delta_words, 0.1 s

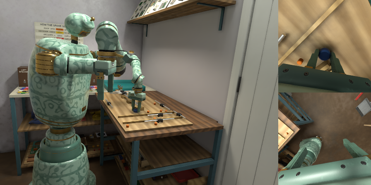R -114 169 691, 0 100 0, -13 0 -99, 110. L 3 406 1224, -1 100 0, -84 -1 55, 35. Base. Camera 440, 1 23 97, 100 -6 0

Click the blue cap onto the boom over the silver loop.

L up 11 away 1 tipaway 0 close 34 B500500500
